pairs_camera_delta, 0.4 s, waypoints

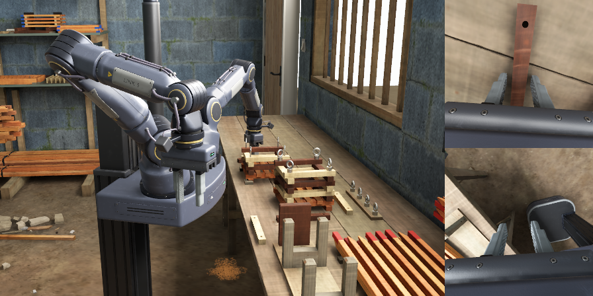R -71 110 1057, 1 96 27, -91 -10 40, 38. L 148 43 2286, 1 96 27, 32 25 -91, 38. Base. Camera 670, -1 -96 -27

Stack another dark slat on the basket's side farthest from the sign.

R: position x=+0 y=+0 z=+0 rotation rx=+0.1 ry=+0.0 rz=+0.0 | L: position x=+0 y=+0 z=+0 rotation rx=+0.0 ry=+0.0 rz=-0.1 grip=-38 | base forward=+0 left=+0 turn_left=+0.0
